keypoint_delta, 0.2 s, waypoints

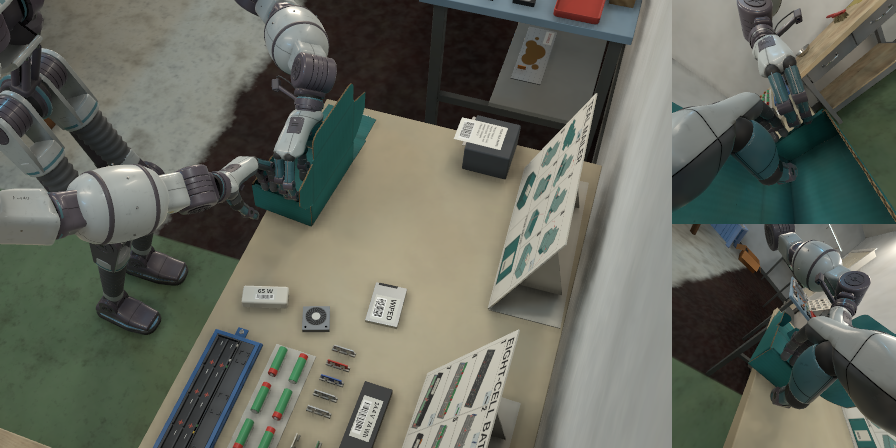R -215 1448 1195, 37 93 7, 38 -21 90, 56, tips 22 20 154, 29 96 154, 6 96 155. L -133 1445 1239, 7 96 -28, 36 24 90, 55, tips 21 -20 153, 30 -95 155, 6 -96 156. Base. Camera 2352, -2 79 61, 100 3 0

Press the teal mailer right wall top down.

R502507499500499500497504492t500500500i502499501m500500500 L507481512498499505501506512t500500500i500502499m501500501 B500500500
